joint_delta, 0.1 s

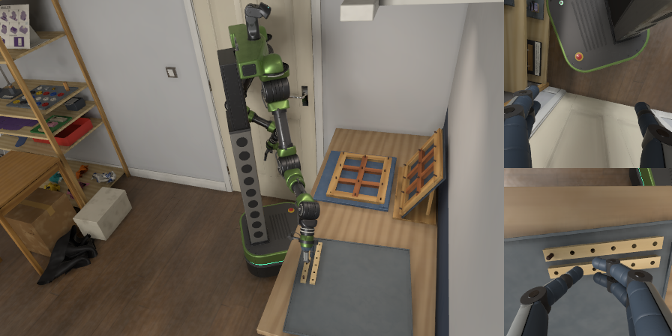R joints 88 21 77 -18 -64 -151, 71 -796 864, 1 2 -100, 42 91 2, 12, tips 0 -15 145, 12 14 147, -12 14 146. L joints -24 -41 103 1 -98 1, 90 215 684, 7 -3 -100, -92 39 -7, 126, tips 0 75 145, 12 -74 147, -12 -74 147. Torso joints 670. Base. Camera -142 -1860 2205, 2 80 -60, 98 -13 -13

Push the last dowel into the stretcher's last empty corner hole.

R526595333474573545499t500501500i500499500m500500500
